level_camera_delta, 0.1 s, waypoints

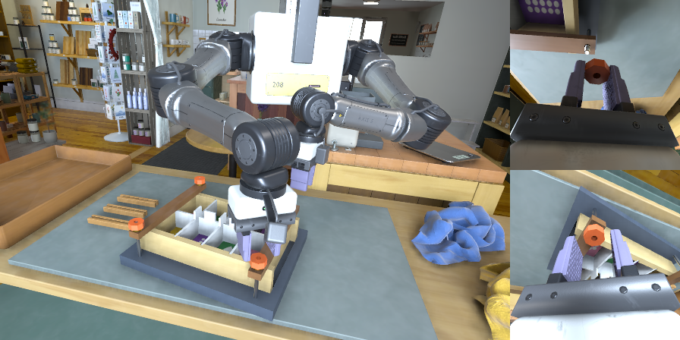R 23 304 403, 0 100 0, -95 0 -32, 39. L 125 287 627, -1 100 0, 48 0 88, 26. Base. Camera 454, 2 39 92, 100 -6 0

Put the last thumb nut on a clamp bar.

R500500500500500500500 L495510490499463500492 B500500500
